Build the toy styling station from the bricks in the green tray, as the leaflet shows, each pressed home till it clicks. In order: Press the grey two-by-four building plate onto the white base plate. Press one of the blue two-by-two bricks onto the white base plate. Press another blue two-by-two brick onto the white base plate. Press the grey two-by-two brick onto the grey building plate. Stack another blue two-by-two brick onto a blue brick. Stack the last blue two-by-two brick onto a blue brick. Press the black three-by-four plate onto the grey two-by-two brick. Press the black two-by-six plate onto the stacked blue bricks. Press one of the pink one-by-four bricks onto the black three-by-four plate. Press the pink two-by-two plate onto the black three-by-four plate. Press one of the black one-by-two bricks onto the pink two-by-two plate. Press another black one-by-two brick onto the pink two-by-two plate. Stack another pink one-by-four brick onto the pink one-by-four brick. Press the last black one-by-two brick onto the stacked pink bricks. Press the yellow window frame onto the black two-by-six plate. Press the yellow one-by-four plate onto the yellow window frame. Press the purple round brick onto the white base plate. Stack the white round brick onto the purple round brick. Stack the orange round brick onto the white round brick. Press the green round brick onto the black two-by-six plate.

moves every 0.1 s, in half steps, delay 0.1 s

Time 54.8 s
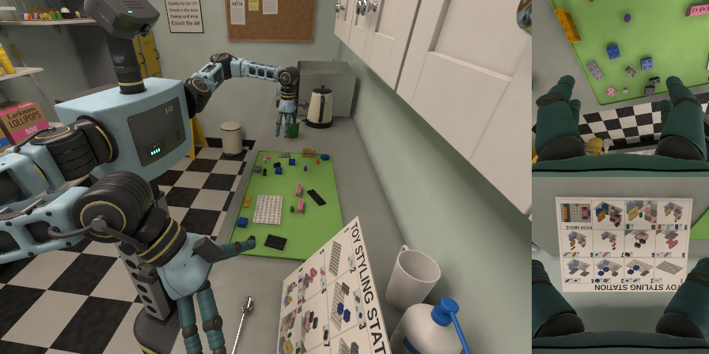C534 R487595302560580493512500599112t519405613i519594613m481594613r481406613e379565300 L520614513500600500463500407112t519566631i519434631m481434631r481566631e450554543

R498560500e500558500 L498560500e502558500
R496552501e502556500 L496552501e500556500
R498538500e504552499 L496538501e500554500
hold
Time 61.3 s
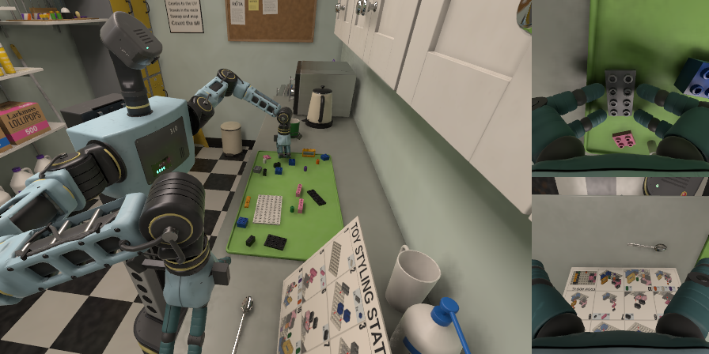C534 R472605304500600500512500599112t519405613i519594613m481594613r481406613e399574299 L519660534499600500509500400033t519525609i519475609m481475609r481525609e452570542

hold
hold
L498500500
L498502500
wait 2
Lt500494500i500506500m500506500r500494500
Lt500498500i500502500m500502500r500498500
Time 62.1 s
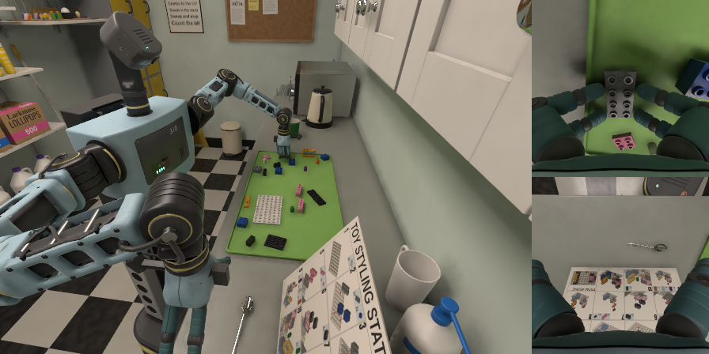C534 R472605304500600500512500599112t519405613i519594613m481594613r481406613e399574299 L519661534500600500509500400032t519524609i519476609m481476609r481524609e452570542

Lt500497499i500504498m500504498r500496498
Lt500498499i500504498m500503498r500496498
Lt500497499m500505498r500495498
Lm500504499r500496499
Lm500503499
L498502500
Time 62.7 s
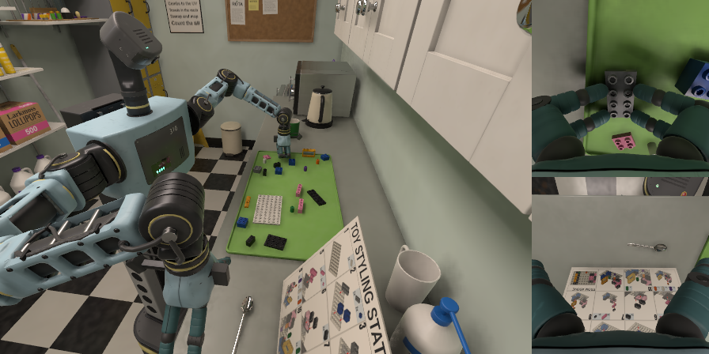C534 R472605304500600500512500599112t519405613i519594613m481594613r481406613e399574299 L519660534500600500509501400025t519521608i519480608m481480608r481520608e452570542

L498500500
L498484500
L496466496
L492448467t500498499i500503499m500503499r500497499
L484440431500504500500t500497499i500504499m500503499r500497499e480488503
